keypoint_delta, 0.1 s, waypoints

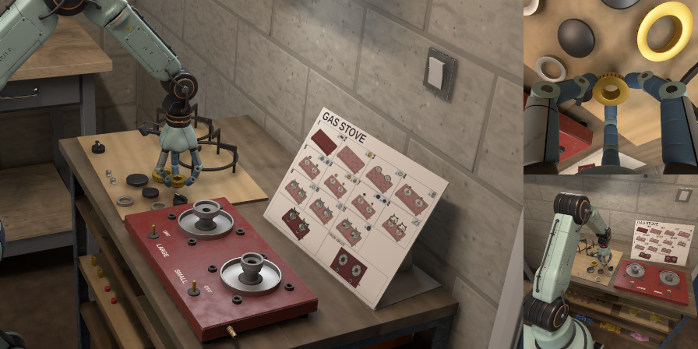R -146 935 1770, 0 100 0, 72 0 70, 39, tips 0 -27 146, 24 14 146, -24 14 146. Base. Camera 988, 3 46 89, 100 -7 0

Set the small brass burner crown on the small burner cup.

R504477494509500509488500489t500508498i488493496m511494496 B500500500
